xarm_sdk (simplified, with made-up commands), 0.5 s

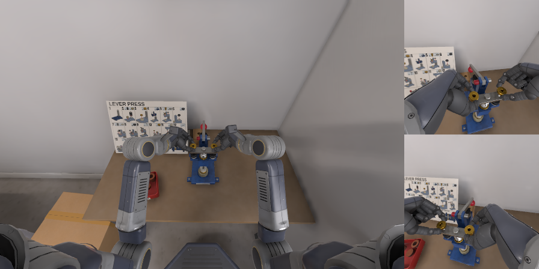R 486 -51 255, 4 62 -79, 99 -10 -3, 11, tips 16 29 124, 15 66 125, 7 44 65, -10 42 58, -22 41 52. L 488 40 254, 5 -64 -77, -100 -8 0, 11, tips 15 -28 124, 15 -63 125, 7 -45 62, -10 -43 56, -22 -42 51. Base. Head 0 49. Camera 111 0 751, 66 0 -75, 0 -100 0
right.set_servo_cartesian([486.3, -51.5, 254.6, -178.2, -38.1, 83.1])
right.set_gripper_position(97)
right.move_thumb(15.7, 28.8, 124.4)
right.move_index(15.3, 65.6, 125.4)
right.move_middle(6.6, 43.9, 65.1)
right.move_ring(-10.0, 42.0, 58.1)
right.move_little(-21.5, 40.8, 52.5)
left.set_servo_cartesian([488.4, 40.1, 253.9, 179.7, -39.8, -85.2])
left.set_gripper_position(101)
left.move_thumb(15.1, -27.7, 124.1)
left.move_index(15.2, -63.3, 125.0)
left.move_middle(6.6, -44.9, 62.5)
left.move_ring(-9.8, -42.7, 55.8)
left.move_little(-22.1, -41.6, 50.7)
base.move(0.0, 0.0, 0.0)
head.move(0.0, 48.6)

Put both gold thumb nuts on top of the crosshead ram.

right.set_servo_cartesian([486.1, -51.5, 246.7, -178.7, -38.2, 83.4])
right.set_gripper_position(0)
right.move_thumb(16.7, 34.4, 123.2)
right.move_index(16.0, 60.3, 124.2)
right.move_middle(6.6, 44.1, 64.6)
right.move_ring(-10.1, 42.0, 58.0)
right.move_little(-21.1, 40.9, 52.6)
left.set_servo_cartesian([489.0, 39.6, 246.6, 177.7, -40.7, -83.9])
left.set_gripper_position(0)
left.move_thumb(16.0, -40.3, 121.0)
left.move_index(17.4, -52.2, 122.0)
left.move_middle(6.6, -44.9, 62.4)
left.move_ring(-9.9, -42.8, 55.6)
left.move_little(-21.7, -41.6, 50.7)
base.move(0.0, 0.1, 0.0)
